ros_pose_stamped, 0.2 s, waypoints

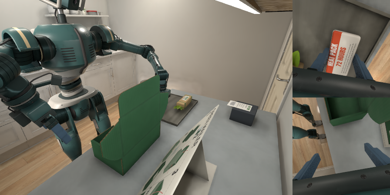R 423 -316 230, 2 31 -95, 100 -2 2, 110. L 426 298 23, 0 0 -100, -100 -8 0, 58. Base. Camera 853 -456 517, -52 73 -45, 82 58 -1
right_pose: {position: {x: 0.4233, y: -0.3159, z: 0.2303}, orientation: {x: -0.703, y: -0.694, z: -0.117, w: 0.104}}
right_gripper: {position: 0.1100}
left_pose: {position: {x: 0.4256, y: 0.2979, z: 0.0233}, orientation: {x: 0.735, y: -0.678, z: 0.001, w: 0.001}}
left_gripper: {position: 0.0579}
base: {forward: 0.0000, left: 0.0000, turn_left: 0.000}

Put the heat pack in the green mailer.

left_pose: {position: {x: 0.4256, y: 0.2978, z: 0.0231}, orientation: {x: 0.735, y: -0.678, z: 0.001, w: 0.000}}
left_gripper: {position: 0.0549}
base: {forward: -0.0001, left: 0.0001, turn_left: 0.000}
